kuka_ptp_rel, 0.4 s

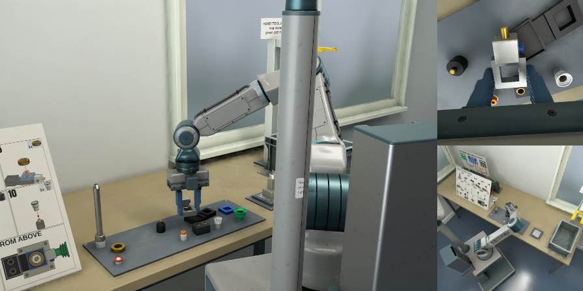R joints 26 56 67 112 -62 60 -112, 498 169 56, 0 0 -100, 4 -100 0, 40. Torso joints 498. Base. Camera -665 463 610, 91 -30 -29, -31 -95 1

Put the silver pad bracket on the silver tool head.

PTP_REL {A1 5.70, A2 -5.73, A3 -2.95, A4 -1.26, A5 7.25, A6 -2.27, A7 24.90}
GRIP(29.5)
